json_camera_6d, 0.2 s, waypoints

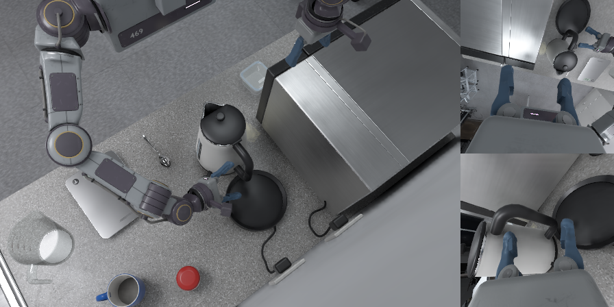R 5 71 976, 74 -34 58, 22 94 27, 72. L 156 -208 747, -4 36 93, -81 53 -24, 72. Base. Camera 1077, 4 -36 -93
{"right": {"position": [0.005, 0.071, 0.976], "rotation": [0.639, 0.069, -0.766, 0.224, 0.936, 0.271], "gripper": 0.072}, "left": {"position": [0.156, -0.208, 0.747], "rotation": [0.579, 0.770, -0.267, -0.814, 0.530, -0.238], "gripper": 0.072}, "base": [0.000, 0.000, 0.000]}

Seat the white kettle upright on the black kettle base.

{"right": {"position": [0.011, 0.068, 0.980], "rotation": [0.640, 0.066, -0.765, 0.223, 0.937, 0.268], "gripper": 0.072}, "left": {"position": [0.156, -0.208, 0.747], "rotation": [0.579, 0.770, -0.267, -0.814, 0.529, -0.238], "gripper": 0.072}, "base": [0.000, 0.000, 0.000]}
